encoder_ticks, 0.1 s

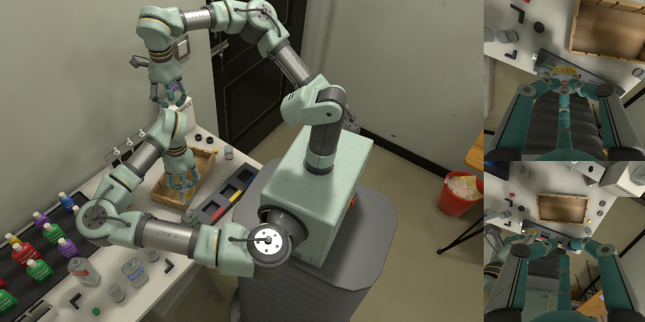R joints 126 15 -101 75 -97 121 -55, 501 -59 1271, 0 1 -100, -30 -95 0, 24, tips 0 -20 146, 17 10 146, -17 10 147. L joints 93 25 -76 119 -126 129 6, 393 72 1095, 0 1 -100, 72 -69 -1, 15, tips 0 16 146, 14 -7 146, -14 -8 146. Torso joints 420. Base. Camera -90 533 1958, 33 -55 -77, -87 -50 -2
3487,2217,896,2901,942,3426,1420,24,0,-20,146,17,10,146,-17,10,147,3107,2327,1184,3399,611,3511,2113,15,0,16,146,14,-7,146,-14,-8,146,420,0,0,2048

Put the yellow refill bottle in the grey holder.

3487,2218,896,2902,941,3426,1422,24,0,-20,147,17,10,146,-17,10,147,3088,2209,1166,3409,606,3473,2102,0,0,5,141,-1,1,138,-1,0,139,420,0,0,2048
